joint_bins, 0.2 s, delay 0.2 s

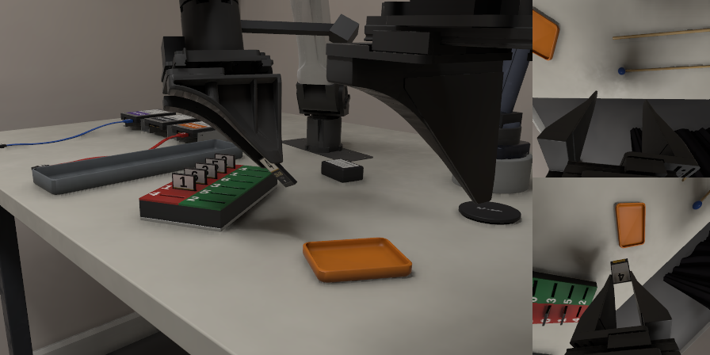R joints 35 29 78 55 76 53, 378 16 92, 9 36 -93, 25 89 38, 29. L joints 0 25 73 82 89 -1, 397 296 125, -1 -2 -100, 3 100 -2, 75. Camera 637 419 202, -51 -81 -27, -85 53 0

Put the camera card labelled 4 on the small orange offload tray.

137 149 107 144 122 177 85 128 128 128 128 128 128 255
